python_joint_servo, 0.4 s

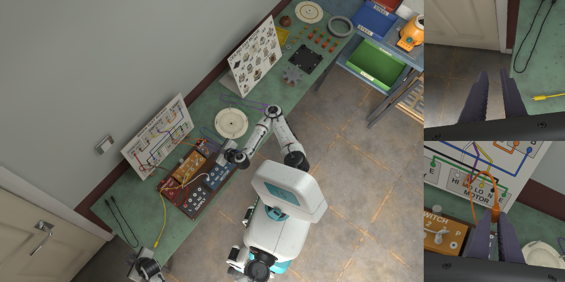R joints 56 54 -77 140 9 -104 74, 474 -257 201, 79 -28 -55, -16 -95 26, 11. L joints 89 74 -91 105 72 -63 36, 552 398 193, 50 1 -86, 0 -100 -1, 20. Torso joints 387. Base. Camera 245 379 1825, 12 -37 -92, -91 -41 5
right.servo_j([0.978, 0.936, -1.347, 2.450, 0.156, -1.812, 1.299])
right.gripper.move(0.011)
left.servo_j([1.545, 1.291, -1.585, 1.831, 1.252, -1.095, 0.623])
left.gripper.move(0.020)
torso.move(0.387)
base.move(0.000, 0.000, 0.000)

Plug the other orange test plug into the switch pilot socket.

right.servo_j([0.784, 0.802, -1.514, 2.296, -0.277, -1.721, 1.660])
right.gripper.move(0.000)
left.servo_j([1.545, 1.292, -1.585, 1.831, 1.253, -1.094, 0.621])
